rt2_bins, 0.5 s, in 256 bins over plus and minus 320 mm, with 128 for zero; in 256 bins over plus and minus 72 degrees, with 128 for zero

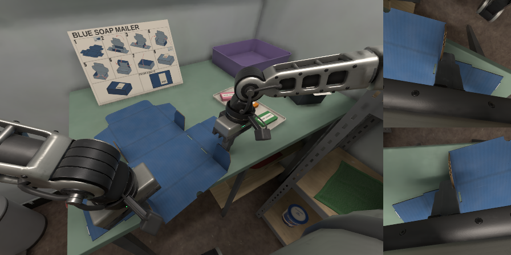R 355 -224 61, -4 13 -99, -32 94 14, 0. L 270 31 61, 5 -13 -99, -32 94 -14, 0. Base. Head -20 46. Camera 116 -28 451, 66 -24 -72, -34 -94 0

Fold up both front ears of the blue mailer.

0 121 148 115 129 129 128 254 135 107 115 127 127 128 254 128 128 128 128 128
